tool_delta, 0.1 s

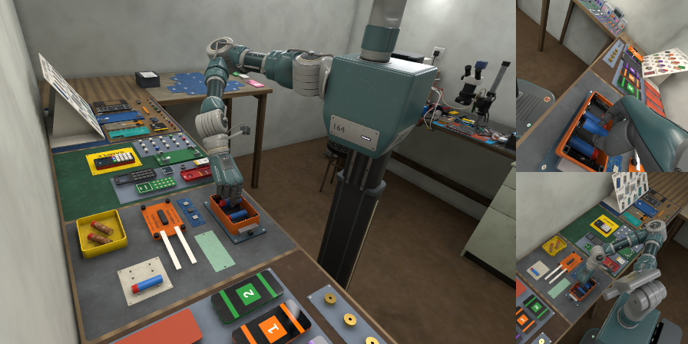R -36 533 709, -3 100 2, 54 3 -84, 6, tips 15 32 124, 16 61 125, 7 45 63, -10 43 56, -22 42 50. Base. Camera 591, 4 52 85, 100 -8 0

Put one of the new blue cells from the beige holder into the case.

R499500505500500500494t501511497i502490497m500500500r500500500l500500500 B500500500
